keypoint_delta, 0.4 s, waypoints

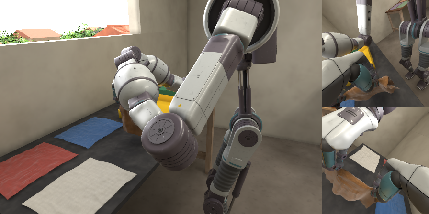R -198 360 1055, 0 100 0, -50 0 -86, 0, tips 21 37 153, 26 57 153, 6 55 152. L -61 360 974, -1 100 0, -50 0 -87, 0, tips 20 -48 152, 28 -64 155, 7 -56 152. Base. Camera 565, -1 35 94, 100 3 0

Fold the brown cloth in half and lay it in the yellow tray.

R501454508502500499502500499t503522493i502488495m500497498 L500453507499501496504501504t504480492i501516493m500503499 B500500500
